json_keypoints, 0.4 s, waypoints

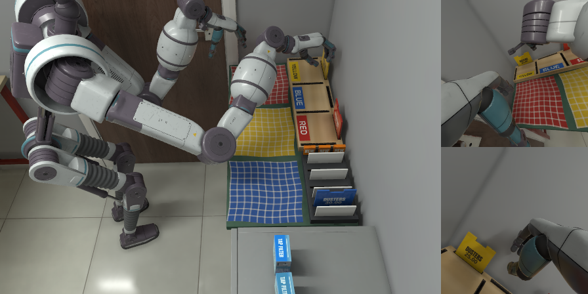R 960 -239 175, 47 -15 -87, 84 -24 49, 26, tips 21 35 153, 29 81 155, 6 82 154. L 654 -28 202, 0 0 -100, -100 0 0, 119, tips 21 14 152, 30 -130 154, 6 -130 154. Base. Camera 192 -1179 1125, 20 59 -78, 91 -41 -8
{"right": {"points": [903.5, -220.1, 279.4, 940.3, -233.1, 163.6, 979.1, -244.2, 186.4], "thumb": [21.1, 34.9, 152.9], "index": [29.5, 81.2, 154.6], "middle": [6.0, 82.2, 154.3]}, "left": {"points": [654.6, -28.1, 322.3, 585.0, -28.3, 202.3, 724.0, -28.3, 202.2], "thumb": [21.4, 13.6, 151.9], "index": [29.9, -129.6, 153.6], "middle": [5.8, -130.2, 154.5]}, "base": [0.0, 0.0, 0.000]}

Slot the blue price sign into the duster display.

{"right": {"points": [839.6, -363.6, 291.7, 860.7, -367.4, 171.4, 904.2, -367.6, 188.0], "thumb": [21.2, 35.0, 153.0], "middle": [5.9, 81.8, 154.2]}, "left": {"points": [654.4, -28.1, 322.2, 584.8, -28.1, 202.3, 723.8, -28.0, 202.2]}}
